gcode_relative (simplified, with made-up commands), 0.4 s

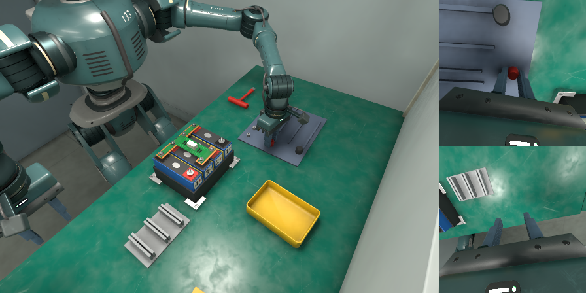R 400 -372 991, 0 0 -100, 8 -100 0, 46. L 524 217 824, 0 0 -100, -8 -100 0, 22. Base. Camera 791 -312 1425, -47 49 -73, 76 65 -4

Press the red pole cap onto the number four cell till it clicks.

T2 G91 G1 X-0.2 Y-1.4 Z13.8 A0.0 B0.0 C0.0 S0.0
